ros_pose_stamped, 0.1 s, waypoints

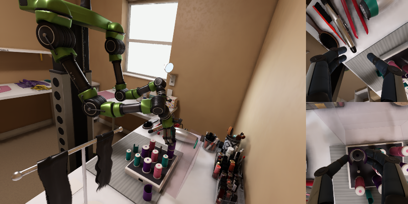R 694 -35 153, 39 -7 -92, -9 -100 4, 36, tips 0 -26 145, 12 26 147, -12 27 146. L 523 200 178, 0 0 -100, 67 -74 0, 49, tips 0 33 145, 12 -32 146, -12 -33 147. Base. Camera 811 -703 593, -34 88 -32, 91 40 12
right_pose: {position: {x: 0.6940, y: -0.0345, z: 0.1529}, orientation: {x: 0.979, y: -0.039, z: 0.200, w: 0.027}}
right_gripper: {position: 0.0358}
right_thumb: {thumb_x: 0.0000, thumb_y: -0.0265, thumb_z: 0.1448}
right_index: {index_x: 0.0115, index_y: 0.0261, index_z: 0.1465}
right_middle: {middle_x: -0.0115, middle_y: 0.0267, middle_z: 0.1462}
left_pose: {position: {x: 0.5229, y: 0.2001, z: 0.1779}, orientation: {x: -0.933, y: -0.360, z: 0.002, w: 0.001}}
left_gripper: {position: 0.0488}
left_thumb: {thumb_x: 0.0000, thumb_y: 0.0335, thumb_z: 0.1452}
left_index: {index_x: 0.0115, index_y: -0.0323, index_z: 0.1461}
left_middle: {middle_x: -0.0115, middle_y: -0.0326, middle_z: 0.1467}
base: {forward: 0.0000, left: 0.0000, turn_left: 0.000}

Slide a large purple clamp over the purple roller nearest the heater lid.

right_pose: {position: {x: 0.6942, y: -0.0348, z: 0.1230}, orientation: {x: 0.978, y: -0.034, z: 0.206, w: 0.027}}
right_gripper: {position: 0.0214}
right_thumb: {thumb_x: 0.0000, thumb_y: -0.0168, thumb_z: 0.1424}
right_index: {index_x: 0.0115, index_y: 0.0172, index_z: 0.1445}
right_middle: {middle_x: -0.0115, middle_y: 0.0190, middle_z: 0.1444}
left_pose: {position: {x: 0.5230, y: 0.2001, z: 0.1779}, orientation: {x: -0.934, y: -0.359, z: -0.001, w: 0.001}}
left_gripper: {position: 0.0487}
left_thumb: {thumb_x: 0.0000, thumb_y: 0.0332, thumb_z: 0.1452}
left_index: {index_x: 0.0115, index_y: -0.0326, index_z: 0.1461}
left_middle: {middle_x: -0.0115, middle_y: -0.0324, middle_z: 0.1467}
base: {forward: 0.0003, left: -0.0004, turn_left: 0.000}
